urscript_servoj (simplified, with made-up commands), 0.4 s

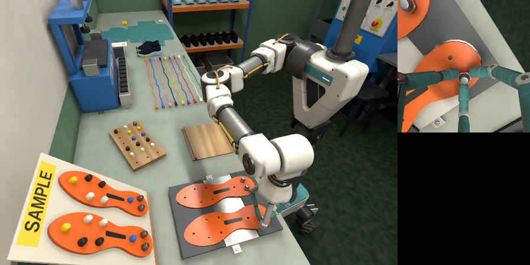R joints 90 -9 -83 73 -97 96 158, 446 248 876, 0 1 -100, -22 98 1, 16, tips 0 -14 199, 14 7 200, -12 7 199. Torso joints 278. Base. Camera 777 452 1529, -34 -66 -67, -90 44 2
servoj([1.5784, -0.1619, -1.4462, 1.2670, -1.6980, 1.6699, 2.7640])
rq_move(232)
set_thumb([0.000, -0.014, 0.199])
set_index([0.014, 0.007, 0.200])
set_middle([-0.012, 0.007, 0.199])
set_torso([0.278])
set_base([0.000, 0.000, 0.0000])

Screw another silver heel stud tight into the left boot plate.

servoj([1.5791, -0.1619, -1.4481, 1.2681, -1.6954, 1.6679, 2.7000])
rq_move(222)
set_thumb([0.000, -0.017, 0.199])
set_index([0.015, 0.008, 0.200])
set_middle([-0.015, 0.009, 0.199])
set_base([0.000, 0.000, -0.0002])
